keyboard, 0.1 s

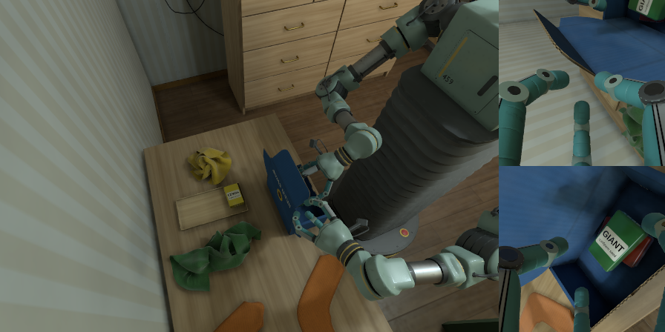R 167 806 428, -71 67 -24, 63 74 21, 87, tips 0 -24 146, 62 35 147, -50 29 147. L 145 698 286, -47 40 79, 56 83 -9, 31, tips 0 23 146, 20 -11 147, -20 -12 146. Base. Camera 935, -1 85 53, 100 1 0

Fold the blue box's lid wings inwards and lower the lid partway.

R> x1
